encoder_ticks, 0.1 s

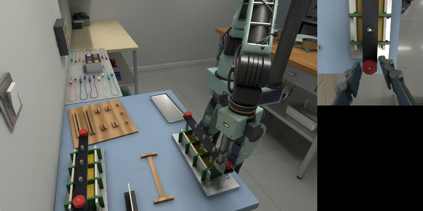R joints -61 31 -5 104 2 46 129, 295 403 124, 1 -1 -100, -96 -28 0, 40. Torso joints 438. Base. Camera 615 760 586, -25 -81 -53, -96 30 1
1355,2396,1993,3234,2075,2570,3515,40,438,0,0,2048

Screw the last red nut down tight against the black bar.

1410,2393,2063,3238,2022,2564,3254,40,438,0,0,2048
